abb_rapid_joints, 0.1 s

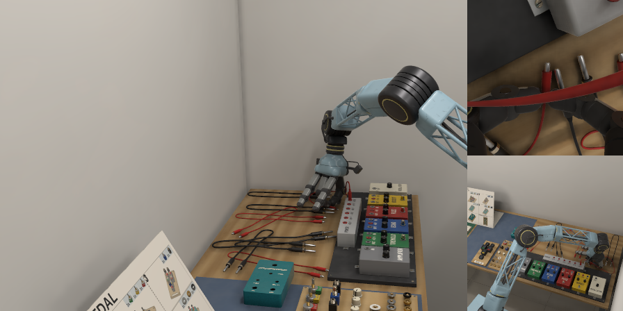R joints -1 50 -50 83 -131 -73 50, 745 -313 10, 6 19 -98, 31 93 20, 4, tips 0 -15 158, 30 124 158, 0 12 160, -30 125 157. Torso joints 319. Base. Camera 241 1500 722, 41 -87 -27, -91 -41 -5
MoveAbsJ [-1.2,49.6,-49.9,83.3,-130.9,-73.0,49.8], vmax, fine, tool0;
g_MoveTo 3.7;
Set_thumb [0.0,-14.8,157.6];
Set_index [30.3,124.1,157.6];
Set_middle [0.0,12.2,159.9];
Set_ring [-30.3,125.0,156.8];
Set_torso [319.3];
Set_base [0.0,0.0,0.0];

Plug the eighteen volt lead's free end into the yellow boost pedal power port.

MoveAbsJ [-1.9,49.9,-50.6,83.5,-131.7,-71.9,50.1], vmax, fine, tool0;
g_MoveTo 4.9;
Set_thumb [0.0,-14.9,158.0];
Set_index [30.3,124.8,157.2];
Set_middle [0.0,12.7,160.2];
Set_ring [-30.3,125.1,156.7];
